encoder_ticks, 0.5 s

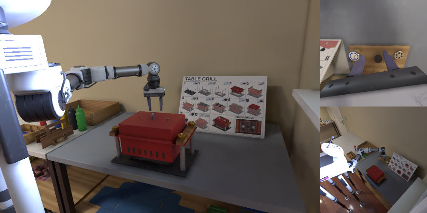R joints -49 95 92 78 84 89 -58, 834 102 102, -1 -1 -100, -49 87 0, 52. Torso joints 618. Base. Camera 34 -621 423, 73 63 -28, 64 -77 -6
1494,3126,3091,2931,3009,3066,1390,52,618,0,0,2048

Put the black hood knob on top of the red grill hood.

1554,3105,3110,2767,3026,3054,1480,52,618,0,0,2048
